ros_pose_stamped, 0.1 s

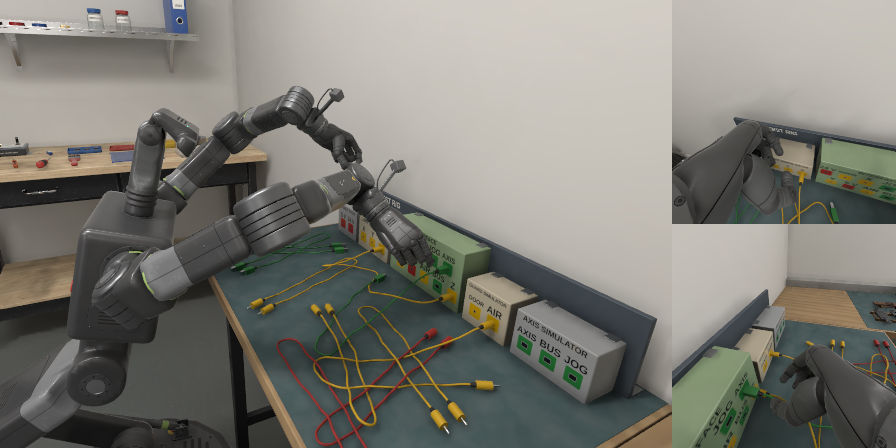R 677 -237 135, 57 6 -82, 10 -99 0, 13, tips 15 27 124, 15 67 126, 6 43 74, -10 40 66, -22 40 59. L 617 43 273, 36 -37 -85, -72 -70 0, 13, tips 17 -27 106, 17 -67 108, 6 -44 74, -10 -40 66, -21 -39 59. Base. Camera 231 -990 531, 29 89 -35, 95 -30 2
right_pose: {position: {x: 0.6770, y: -0.2374, z: 0.1354}, orientation: {x: -0.952, y: -0.048, z: -0.301, w: 0.017}}
right_gripper: {position: 0.0133}
right_thumb: {thumb_x: 0.0153, thumb_y: 0.0267, thumb_z: 0.1242}
right_index: {index_x: 0.0154, index_y: 0.0668, index_z: 0.1256}
right_middle: {middle_x: 0.0064, middle_y: 0.0433, middle_z: 0.0740}
right_ring: {ring_x: -0.0097, ring_y: 0.0403, ring_z: 0.0663}
right_little: {little_x: -0.0216, little_y: 0.0396, little_z: 0.0591}
left_pose: {position: {x: 0.6168, y: 0.0426, z: 0.2733}, orientation: {x: 0.887, y: -0.375, z: 0.249, w: 0.104}}
left_gripper: {position: 0.0135}
left_thumb: {thumb_x: 0.0170, thumb_y: -0.0268, thumb_z: 0.1064}
left_index: {index_x: 0.0173, index_y: -0.0668, index_z: 0.1076}
left_middle: {middle_x: 0.0061, middle_y: -0.0437, middle_z: 0.0738}
left_ring: {ring_x: -0.0098, ring_y: -0.0403, ring_z: 0.0658}
left_little: {little_x: -0.0212, little_y: -0.0391, little_z: 0.0592}
base: {forward: 0.0000, left: 0.0000, turn_left: 0.000}

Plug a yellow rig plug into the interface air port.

right_pose: {position: {x: 0.6668, y: -0.2397, z: 0.1347}, orientation: {x: -0.956, y: -0.049, z: -0.288, w: 0.013}}
right_gripper: {position: 0.0132}
right_thumb: {thumb_x: 0.0154, thumb_y: 0.0260, thumb_z: 0.1244}
right_index: {index_x: 0.0153, index_y: 0.0666, index_z: 0.1256}
right_middle: {middle_x: 0.0064, middle_y: 0.0432, middle_z: 0.0740}
right_ring: {ring_x: -0.0097, ring_y: 0.0403, ring_z: 0.0664}
right_little: {little_x: -0.0212, little_y: 0.0399, little_z: 0.0587}
left_pose: {position: {x: 0.6172, y: 0.0426, z: 0.2730}, orientation: {x: 0.887, y: -0.375, z: 0.249, w: 0.104}}
left_gripper: {position: 0.0134}
left_thumb: {thumb_x: 0.0171, thumb_y: -0.0263, thumb_z: 0.1057}
left_index: {index_x: 0.0169, index_y: -0.0666, index_z: 0.1075}
left_middle: {middle_x: 0.0061, middle_y: -0.0436, middle_z: 0.0736}
left_ring: {ring_x: -0.0098, ring_y: -0.0403, ring_z: 0.0659}
left_little: {little_x: -0.0215, little_y: -0.0388, little_z: 0.0587}
base: {forward: 0.0003, left: 0.0001, turn_left: 0.001}
